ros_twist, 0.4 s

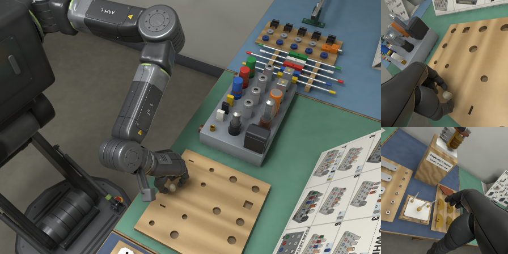R 444 -353 247, 0 0 -100, 98 -19 0, 96, tips 15 -12 123, 21 106 124, 4 106 125, -13 107 122, -28 104 102. L 484 97 18, 0 1 -100, -50 -87 0, 14, tips 15 -26 124, 15 -67 125, 7 -44 74, -10 -40 66, -22 -39 60. Base. Camera 773 -259 807, -35 54 -77, 84 54 -1

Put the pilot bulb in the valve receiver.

right_twist: {linear: {x: 0.000, y: 0.000, z: 0.000}, angular: {x: 0.00, y: 0.00, z: 0.00}}
right_gripper: {position: 0.096}
right_thumb: {thumb_x: 0.000, thumb_y: 0.000, thumb_z: 0.000}
right_index: {index_x: 0.000, index_y: 0.000, index_z: 0.000}
right_middle: {middle_x: 0.000, middle_y: 0.000, middle_z: 0.000}
right_ring: {ring_x: 0.000, ring_y: 0.000, ring_z: 0.000}
right_little: {little_x: 0.000, little_y: 0.000, little_z: 0.000}
left_twist: {linear: {x: 0.001, y: 0.001, z: -0.001}, angular: {x: 0.00, y: 0.00, z: 0.00}}
left_gripper: {position: 0.011}
left_thumb: {thumb_x: 0.000, thumb_y: -0.007, thumb_z: 0.000}
left_index: {index_x: 0.002, index_y: 0.008, index_z: 0.002}
left_middle: {middle_x: 0.000, middle_y: 0.000, middle_z: 0.000}
left_ring: {ring_x: 0.000, ring_y: 0.000, ring_z: 0.000}
left_little: {little_x: 0.000, little_y: 0.000, little_z: 0.000}
cmd_vel: {linear: {x: 0.000, y: 0.000}, angular: {z: 0.000}}
